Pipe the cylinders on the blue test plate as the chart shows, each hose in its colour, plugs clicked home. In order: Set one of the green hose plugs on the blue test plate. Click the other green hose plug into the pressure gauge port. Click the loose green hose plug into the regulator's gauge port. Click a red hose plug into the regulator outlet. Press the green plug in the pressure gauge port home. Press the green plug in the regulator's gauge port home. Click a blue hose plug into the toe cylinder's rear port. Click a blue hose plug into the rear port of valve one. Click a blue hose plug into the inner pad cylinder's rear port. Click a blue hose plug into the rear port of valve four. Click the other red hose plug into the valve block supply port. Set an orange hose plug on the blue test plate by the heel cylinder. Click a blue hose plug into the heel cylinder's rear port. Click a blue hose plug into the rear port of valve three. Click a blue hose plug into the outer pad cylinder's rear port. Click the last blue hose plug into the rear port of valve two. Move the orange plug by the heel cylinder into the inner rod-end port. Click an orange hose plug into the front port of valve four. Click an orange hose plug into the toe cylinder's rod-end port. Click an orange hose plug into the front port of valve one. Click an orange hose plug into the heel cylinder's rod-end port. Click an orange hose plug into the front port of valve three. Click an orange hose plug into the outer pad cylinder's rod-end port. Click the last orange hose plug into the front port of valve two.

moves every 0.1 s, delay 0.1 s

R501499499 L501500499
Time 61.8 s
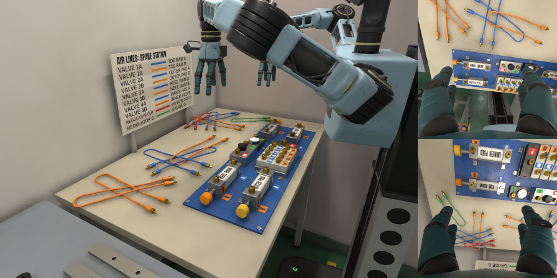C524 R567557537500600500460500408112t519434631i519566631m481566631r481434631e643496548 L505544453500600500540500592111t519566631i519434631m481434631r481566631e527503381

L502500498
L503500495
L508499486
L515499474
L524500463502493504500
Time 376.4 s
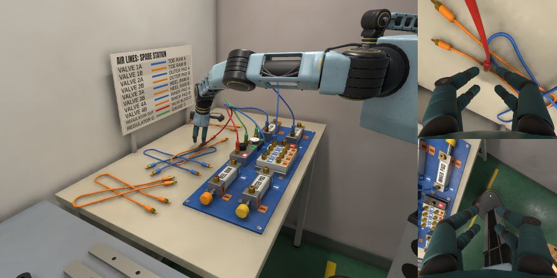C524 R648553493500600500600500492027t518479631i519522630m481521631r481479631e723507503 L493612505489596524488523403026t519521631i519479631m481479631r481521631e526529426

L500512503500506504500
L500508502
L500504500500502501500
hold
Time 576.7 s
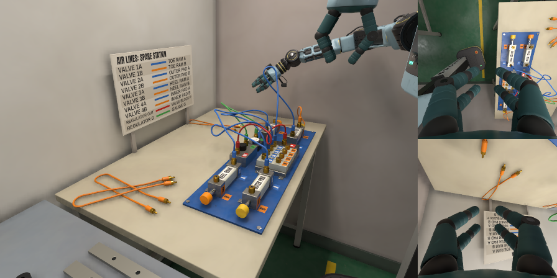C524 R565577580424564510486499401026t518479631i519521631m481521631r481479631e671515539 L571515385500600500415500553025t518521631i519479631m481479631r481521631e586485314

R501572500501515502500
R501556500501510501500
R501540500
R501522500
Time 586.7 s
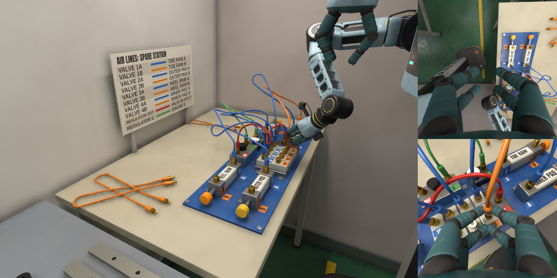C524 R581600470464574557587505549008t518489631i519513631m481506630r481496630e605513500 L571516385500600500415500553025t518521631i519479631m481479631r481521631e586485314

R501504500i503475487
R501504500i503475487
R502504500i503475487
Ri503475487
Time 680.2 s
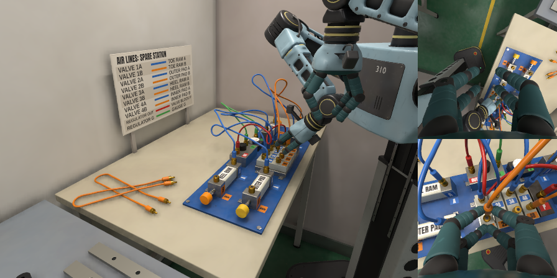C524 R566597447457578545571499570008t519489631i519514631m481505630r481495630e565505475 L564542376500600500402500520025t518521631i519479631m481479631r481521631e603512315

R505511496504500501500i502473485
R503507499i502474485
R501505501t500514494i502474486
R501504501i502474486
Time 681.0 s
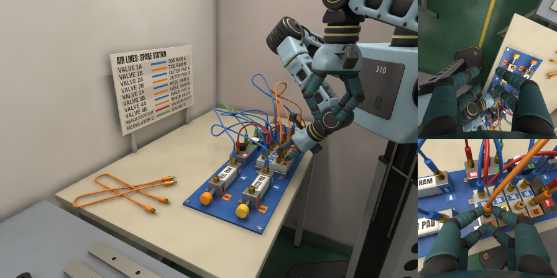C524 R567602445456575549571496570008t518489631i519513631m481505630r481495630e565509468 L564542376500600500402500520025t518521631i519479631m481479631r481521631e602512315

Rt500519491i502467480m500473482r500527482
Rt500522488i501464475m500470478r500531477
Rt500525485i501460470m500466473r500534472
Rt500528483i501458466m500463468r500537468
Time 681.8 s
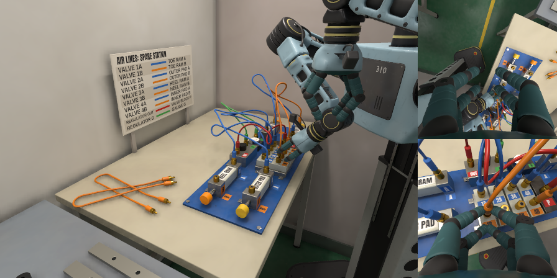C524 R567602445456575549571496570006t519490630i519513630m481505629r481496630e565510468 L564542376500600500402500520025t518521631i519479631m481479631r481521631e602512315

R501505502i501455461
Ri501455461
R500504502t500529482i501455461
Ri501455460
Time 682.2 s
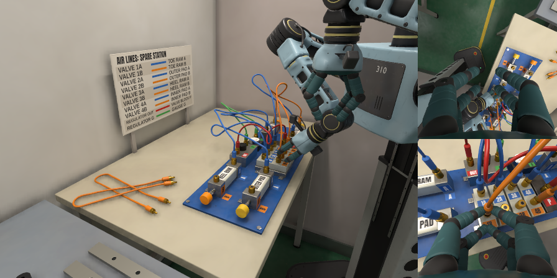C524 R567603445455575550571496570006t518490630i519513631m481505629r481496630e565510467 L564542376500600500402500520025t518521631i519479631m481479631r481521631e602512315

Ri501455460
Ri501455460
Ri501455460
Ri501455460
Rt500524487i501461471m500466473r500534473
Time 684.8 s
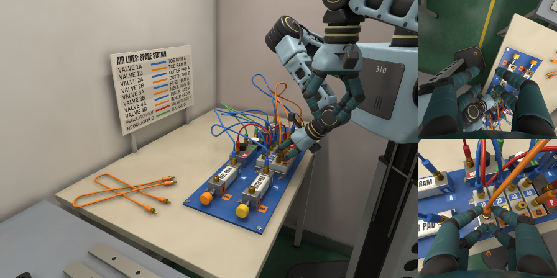C524 R567602446455577546571500570014t519486631i519516631m481508631r481494631e564509471 L564542376500600500402500520025t518521631i519479631m481479631r481521631e602512315

Rt500526486i500462477m500465475r500534474
Rt500532479i500455464m500458462r500541461
hold
R501500501502500500500r500540462
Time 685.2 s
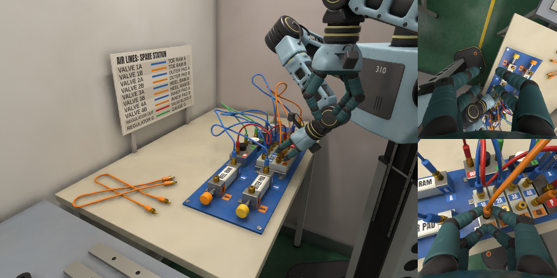C524 R567602446455577546571500570008t519489630i519512630m481505630r481496630e564509471 L564542376500600500402500520025t518521631i519479631m481479631r481521631e602512315

R500501500505500499500i500456464
R500502500505500499500
R500503500504500499500
R500505501
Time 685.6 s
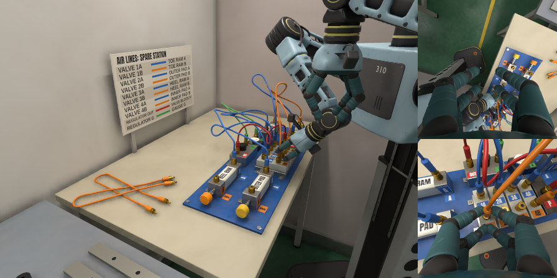C524 R566603446456575549571496570007t519489630i519513630m481505630r481496630e564509469 L564542376500600500402500520025t518521631i519479631m481479631r481521631e603512315

R501507501
R501508501
R500509501
R500510501t499529481i500456463
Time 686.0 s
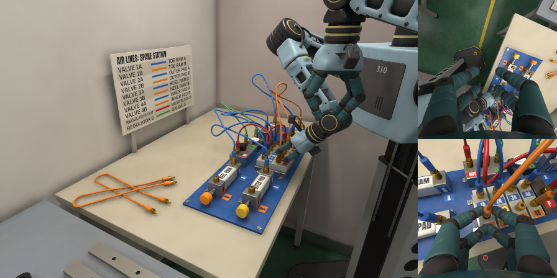C524 R567603446456574550571495570007t520489629i519513630m481505630r481496630e564511468 L565542376500600500402500520025t518521631i519479631m481479631r481521631e602512315

R500510501
R500508502
hold
R500505502
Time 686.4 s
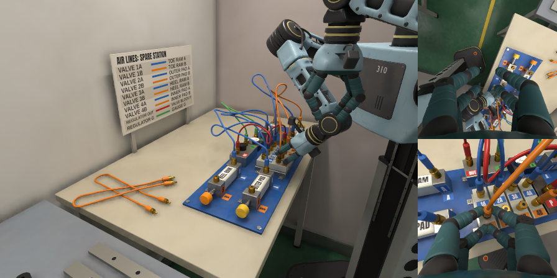C524 R566604446455574551571495570007t519489629i519513630m481505630r481496630e564511467 L565542376500600500402500520025t518521631i519479631m481479631r481521631e602512315

R500502502
R500501502
hold
hold
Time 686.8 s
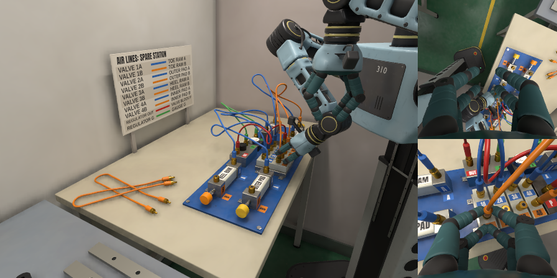C524 R566604446456574550571495570007t519489629i519513630m481505630r481496630e564511467 L564542376500600500402500520025t518521631i519479631m481479631r481521631e602512316

hold
R501501502t500516492i500474486m500476485r500524485
Rt501500500i500501500m500499500r500499500
Rt500498500i500502500m500502500r500498500
R501501501t500496500i500504500m500504500r500496500
R502500500t499491500i500508500m500512500r500488500
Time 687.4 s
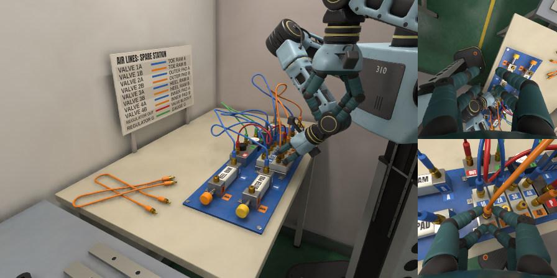C524 R566604446456575550571495570012t519487630i519515631m481507631r481493630e564511468 L564542376500600500402500520025t518521631i519479631m481479631r481521631e602512315

R505498497t499489501i500509500m500512500r500487500
R512492490t499494501i500504500
R519483482499501500500t500499501m500506500r500493500
R525466475495505497500
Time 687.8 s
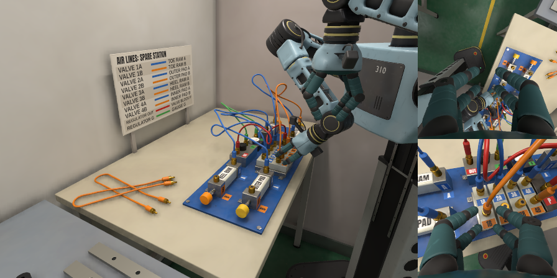C524 R568603444456575550571495570029t518477630i519522631m481519631r481482630e565511467 L564542376500600500402500520025t518521631i519479631m481479631r481521631e602512315

R526448474491510493500
R519434481485516488500
R509426491481520486500
R498424502477523485500
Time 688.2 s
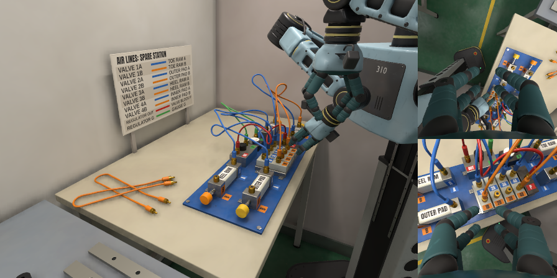C524 R576587436468583545579497561026t519479631i519521631m481521631r481479630e566506470 L565542376500600500402500520025t518521631i519479631m481479631r481521631e602512315

R491425510475525486500
R486428517473526488500
R483431523472527489500
R479436529471527491500
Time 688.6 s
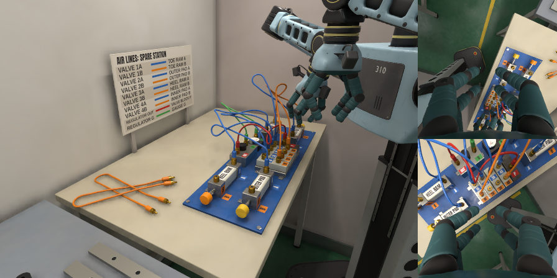C524 R573563438492597524592498538026t519479631i519521631m481521631r481479631e566500496 L564542376500600500402500520025t518521631i519479631m481479631r481521631e602512315

R476441535470527493500
R473447542470527496500
R471451547470527498500
R470456552470527501500
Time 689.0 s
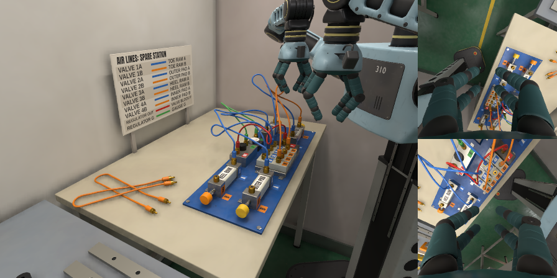C524 R565543448502599490600499509026t519479631i519521631m481521631r481479631e574503525 L564542376500600500402500520025t518521631i519479631m481479631r481521631e603512315

R468459555470527503500
R468462557471527505500
R467463558473525506500
R469466555477522507500
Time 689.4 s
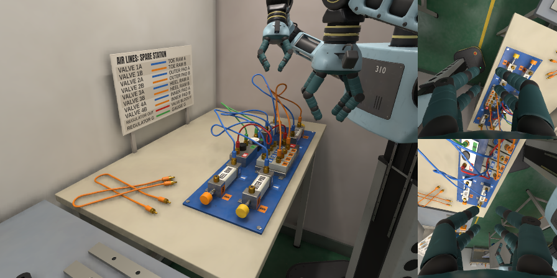C524 R555530465491590458598500479026t519479631i519521631m481521631r481479631e590513546 L564542377500600500402500520025t518521631i519479631m481479631r481521631e603512315

R473469550481519507500
R480476538487514505500
R486483526492509504500
R492490514496505502500
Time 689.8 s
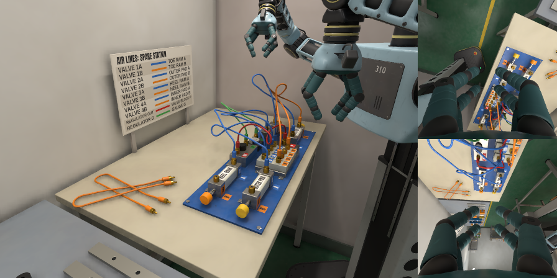C524 R545520481475578443591499460026t519479631i519521631m481521631r481479631e603521554 L564542377500600500402500520025t518521631i519479631m481479631r481521631e603512315

hold
hold
hold
hold
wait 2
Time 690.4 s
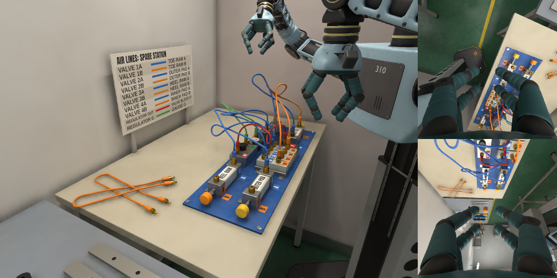C524 R544518483472577442590500457026t519479631i519521631m481521631r481479631e605522555 L564542377500600500402500520025t518521631i519479631m481479631r481521631e602512315

R502500498
hold
hold
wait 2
R501497500e501496500 L501497500
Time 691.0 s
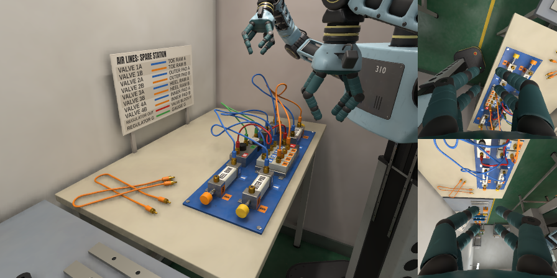C524 R544518483472577442590500457026t519479631i519521631m481521631r481479631e605522555 L564542377500600500402500520025t518521631i519479631m481479631r481521631e602512315

R501490500e501489500 L501491500e500490500
R501482499e501481500 L501482500e500482500
R502476499e501476500 L502477499e500476500
R502477499e500476500 L502477499e500477500
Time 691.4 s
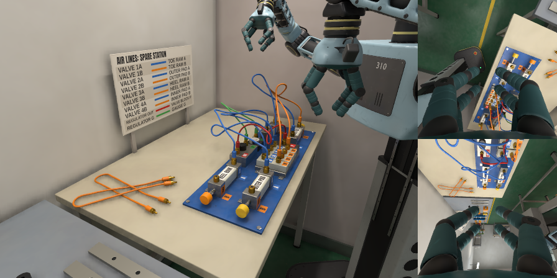C524 R544514483472577442590500457026t519479631i519521631m481521631r481479631e605519555 L564539377500600500402500520025t518521631i519479631m481479631r481521631e603510316

R502483500e500483500 L502483499e500483500
hold
hold
hold
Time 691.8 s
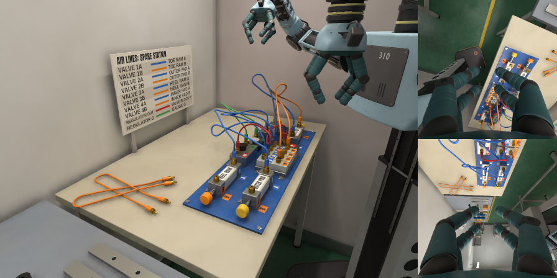C524 R544509483473577442590500457026t519479631i519521631m481521631r481479631e605513555 L565533377500600500402500520025t518521631i519479631m481479631r481521631e603503315

hold
hold
B501500499
B507498493
B517495483
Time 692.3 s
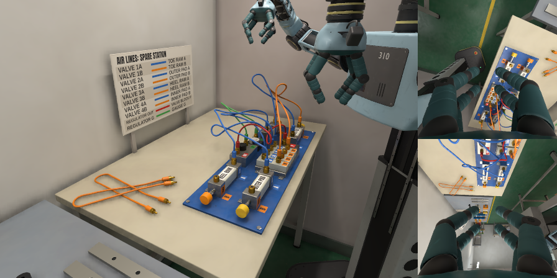C524 R544509483472577442590500457026t519479631i519521631m481521631r481479631e605513555 L564533377500600500402500520025t518521631i519479631m481479631r481521631e602503315

B528492472
B537489462
B544486455
R497501502 B549484450
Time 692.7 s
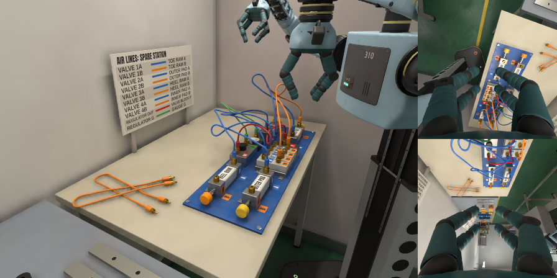C524 R538509493468577445586500450026t519479631i519521631m481521631r481479631e603513560 L550533385500600500404500528025t518521631i519479631m481479631r481521631e583503322

B552483447
B551483448
B548484451
B542486457
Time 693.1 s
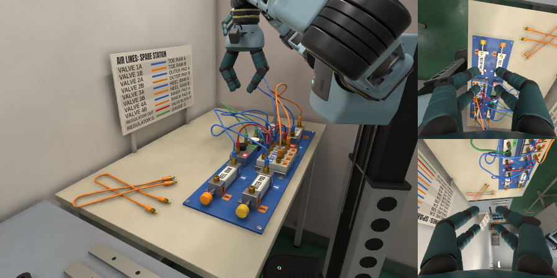C524 R525509515460577450578499437026t519479631i519521631m481521631r481479631e602513572 L521534407500600500409500542025t518521631i519479631m481479631r481521631e545503339

B534489465
B524493475
B513497486
hold
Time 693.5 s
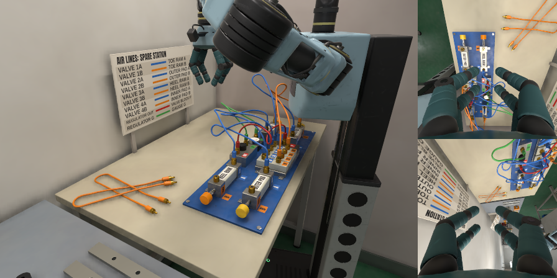C524 R519510533455577454571499429026t519479631i519521631m481521631r481479631e602513580 L503533426500600499414501552025t518521631i519479631m481479631r481521631e520503354

hold
hold
hold
hold
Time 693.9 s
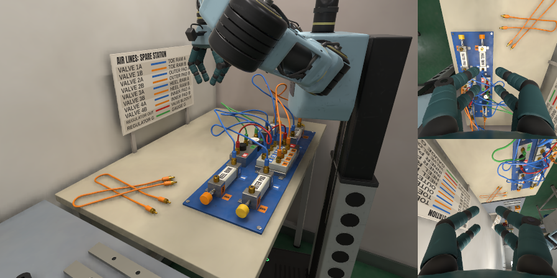C524 R521509532454577455570500429026t519479631i519521631m481521631r481479631e602513580 L504533425500600500415500552025t518521631i519479631m481479631r481521631e518503355

hold
hold
hold
L497501498500503501500
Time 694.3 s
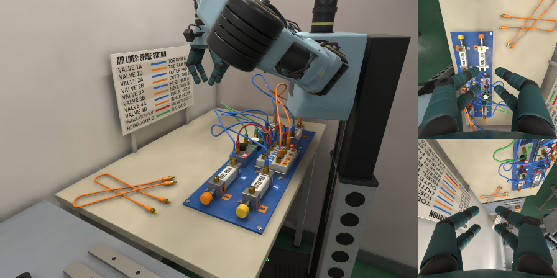C524 R519509533455577455570499429026t519479631i519521631m481521631r481479631e602513580 L503533426500600500415500552025t518521631i519479631m481479631r481521631e518503356

L490503500499508502500
L478506501498516503500
L468509501496525505500
L460511500494533506500
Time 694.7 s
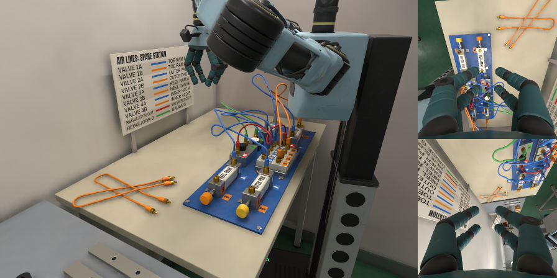C524 R520509533454577455570500429026t519479631i519521631m481521631r481479631e602513580 L500534426499600499419500559025t518521631i519479631m481479631r481521631e517504356

L456513499492540507500
L455513498491544508500
L455513497489546508500e491505510
L456512497488547507500e493502509
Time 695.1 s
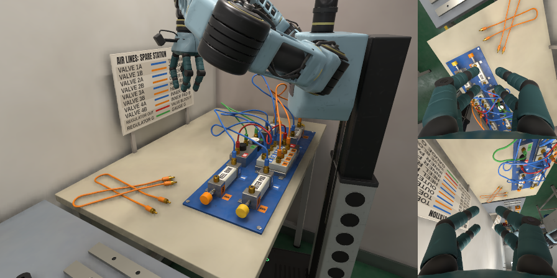C524 R520509533454577455570500429026t519479631i519521631m481521631r481479631e602513580 L485538426491599493450501586025t518521631i519479631m481479631r481521631e513506360

L456512496486547507500
L456511496485547506500
L457510496483547505500
L457511496482547504500
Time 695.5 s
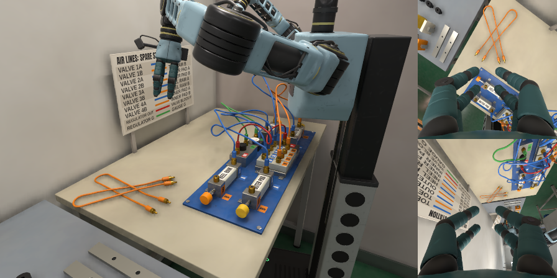C524 R520509533454577455570500429026t519479631i519521631m481521631r481479631e602513580 L470542425479597487500513599025t518521631i519479631m481479631r481521631e511507364

L457511496480547504500
L457513497479546503500
L458516497478545502500
L461520498476544501500
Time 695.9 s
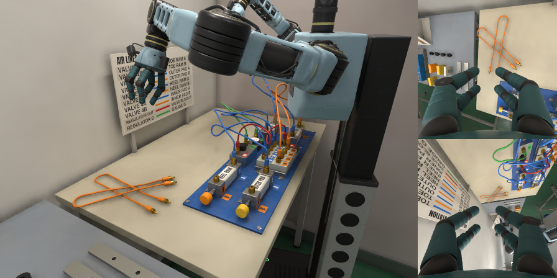C524 R520509533454577455570500429026t519479631i519521631m481521631r481479631e602513580 L455546424468593481548534581025t518521631i519479631m481479631r481521631e508508368

L464524498475544501500
L468529499474543500500e494504511
L472532499473542499500
L477535500472541499500
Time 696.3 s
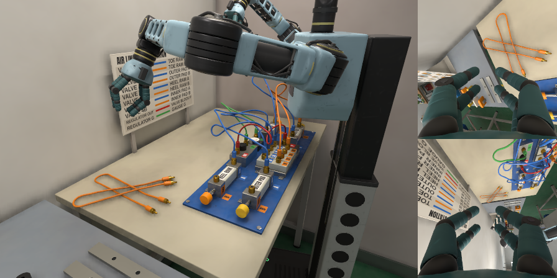C524 R520509533454577455570500429026t519479631i519521631m481521631r481479631e602513580 L442554424457587475579550537025t518521631i519479631m481479631r481521631e506510372

L482538501470540498500
L487541502469539497500
L491543503468538496500
L494546504467537495500
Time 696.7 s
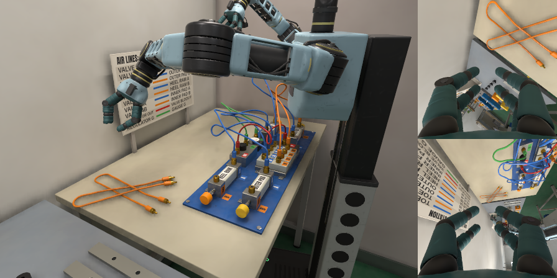C524 R520509533454577455570500429026t519479631i519521631m481521631r481479631e602513580 L435566424446578469584550481025t518521631i519479631m481479631r481521631e504512376

L495549505467535495500
L496552505466533494500
L497555506467531494500
L497555505470527494500
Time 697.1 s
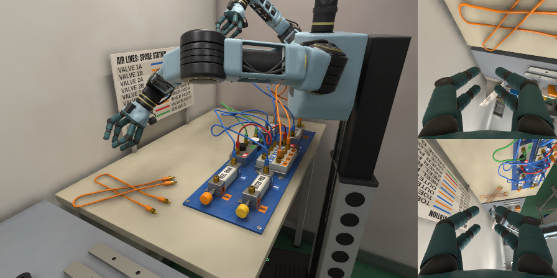C524 R520509533454577455570500429026t519479631i519521631m481521631r481479631e602513580 L432581426437569464569529434025t518521631i519479631m481479631r481521631e501516382

L498553504476521495500
L499544502485513497500
L501534501
L501520500498503500500
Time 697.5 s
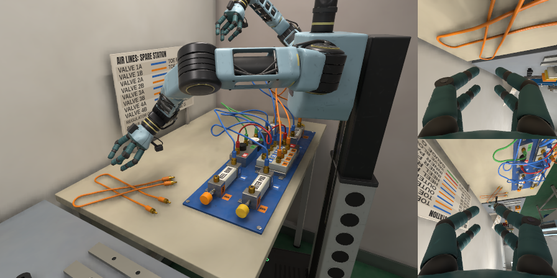C524 R520509533454577455570500429026t519479631i519521631m481521631r481479631e602513580 L431598427432562462550502414025t518521631i519479631m481479631r481521631e499523391

hold
hold
hold
L501500499500500500500
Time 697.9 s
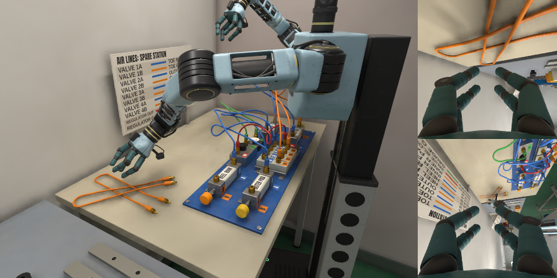C524 R520509533454577455570500429026t519479631i519521631m481521631r481479631e602513580 L431604428431561462548500412025t518521631i519479631m481479631r481521631e499526392

hold
L501501499
L501504499
L500509500
L500517501
L498523501
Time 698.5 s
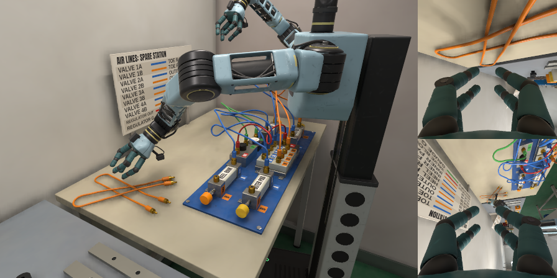C524 R520509533454577455570500429026t519479631i519521631m481521631r481479631e602513580 L431605428431561462548500412025t518521631i519479631m481479631r481521631e499527393

L495528499
L493528498
L492523496
L492515495
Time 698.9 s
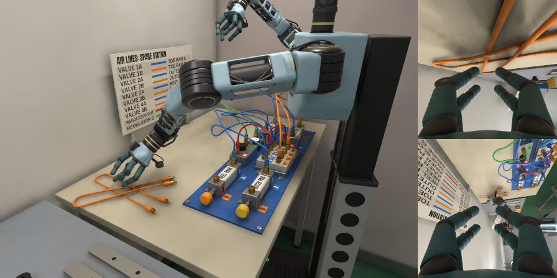C524 R520509533454577455570500429026t519479631i519521631m481521631r481479631e602513580 L429613428431561462549500413025t518521631i519479631m481479631r481521631e499533397

L494508495
L497504496
hold
L500501499
